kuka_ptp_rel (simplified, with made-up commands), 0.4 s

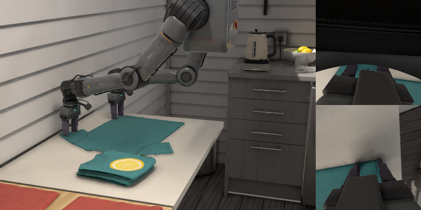R joints 14 -1 -6 78 6 -93 8, 514 -203 14, -1 0 -100, -13 -99 0, 55. L joints 36 -8 -12 45 -2 -77 9, 621 100 15, 8 -1 -100, -13 -99 0, 55. Torso joints 516. Base. Camera -336 1748 647, 30 -92 -26, -95 -31 -1

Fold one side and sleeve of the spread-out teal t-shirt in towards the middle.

R: PTP_REL {A1 -0.01, A2 -0.09, A3 -0.48, A4 -0.01, A5 0.19, A6 0.01, A7 0.30}
R: GRIP(45.0)
L: PTP_REL {A1 -0.81, A2 0.10, A3 -0.29, A4 1.41, A5 0.09, A6 -0.68, A7 0.09}
L: GRIP(45.0)
